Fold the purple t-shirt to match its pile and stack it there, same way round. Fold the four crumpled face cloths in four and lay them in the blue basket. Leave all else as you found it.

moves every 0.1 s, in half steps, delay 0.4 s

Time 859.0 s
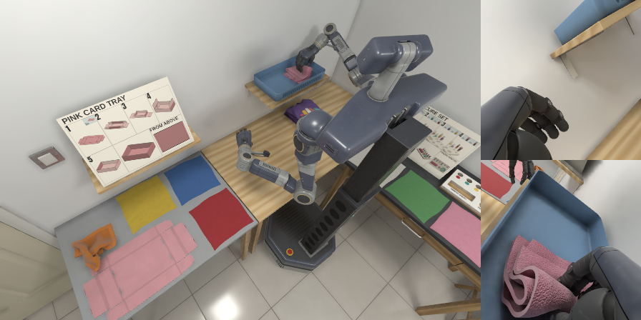C555 R594710563484598492413482454010t516536623i521560625m504561625r488557621l473559609e658689520 L514744456511581558509557419034t515478624i521428625m504429625r487428621l472426609e576738376

Ri500491497l500499500
R500500497501500499500
R500500497503500497500
R499498496501500496500t499511496i499494498m500497499r500501500l500501500
R499498496501500496500t499500499i499500499m500501499r500506500l500506500
R499498496503500497500t498492500i500505500m500505500r500509500l499510500
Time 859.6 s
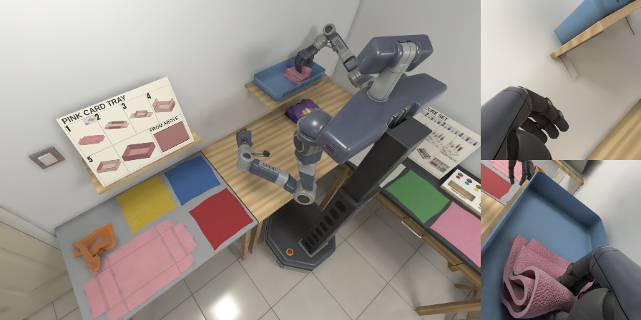C555 R594710562484598492413482454009t517536624i521560625m504561625r488556622l473558609e658689519 L514744456511581558509557419034t515478624i521428625m504429625r487428621l472426609e576738376

R499498496503500497500m500503500l500508500
R499498496501500496500t498489501i500510501m500508501r500510500l500510500
R499496496501500496500i500507500r500505500l500505500
R499496496503500497500t500490500i500513500m500512500r500509500l500509500
R499498496503500497500t500495500i500510500m499510500
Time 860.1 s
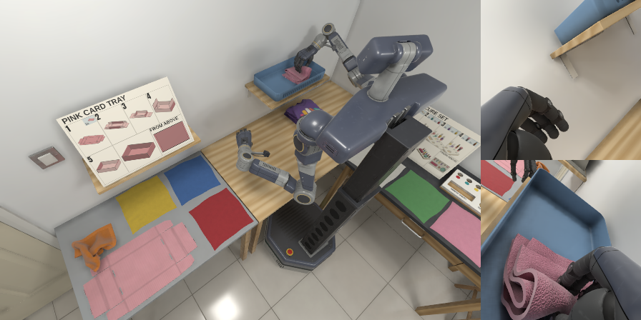C555 R593710562487599494412486454018t516531624i521563625m504564625r488563621l472565609e658688520 L514744456511581558509557419034t515478624i521428625m504429625r487428621l472426609e576738376

R500498497i500505500m500506500
R500496497i500499500m500499500
R501486499i500497500
R503474500
R503468500
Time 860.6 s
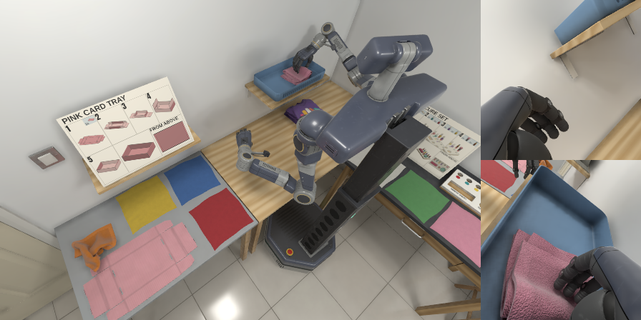C555 R593709562491599495412490454044t515519625i521578625m504578625r487574622l472576609e658688520 L514744456511581558509557419034t515478624i521428625m504429625r487428621l472426609e576738376

R503468497r500501500l500501500
R503468497
R503468497
R506462492499500504500
R508460486494502508500e513490501
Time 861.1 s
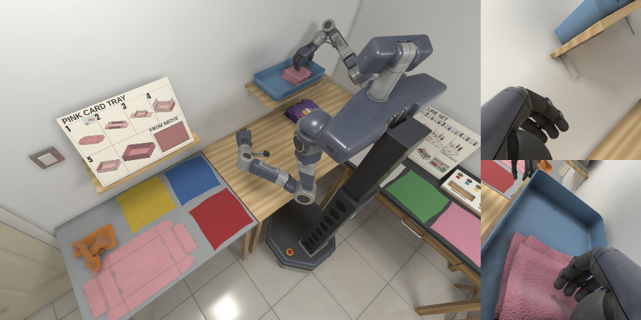C555 R593703562491599495412490454041t515519625i521575625m504575625r487575622l472577609e657684521 L514744456511581558509557419034t515478624i521428625m504429625r487428621l472426609e576738376

R511458483494504511500
R511458483494502511500
R511458483494502511500
R510460484496504510500
R506474489497502506500
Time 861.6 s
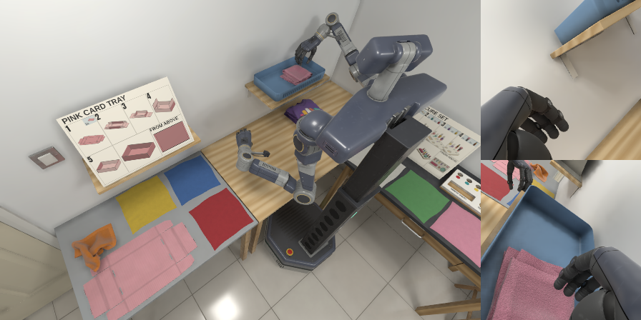C555 R595693560485599493412484456041t515519625i521575625m504575625r487576622l472578609e659682521 L514744456511581558509557419034t515478624i521428625m504429625r487428621l472426609e576738376

hold
hold
hold
hold
B500500499
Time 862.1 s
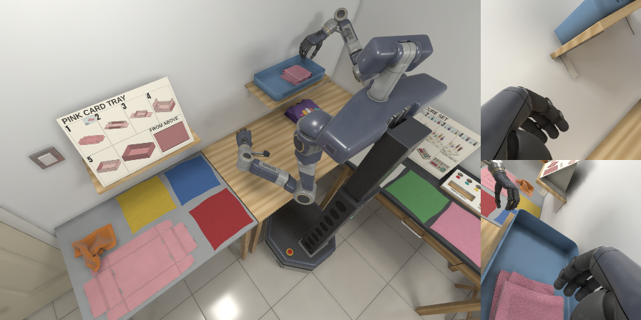C555 R597686558478597490413476458041t515519625i521575625m504575625r487576622l472578609e661682521 L514744456511581558509557419034t515478624i521428625m504429625r487428621l472426609e576738376

B498499493
B494497481
B489494467
B484492455
B481490444
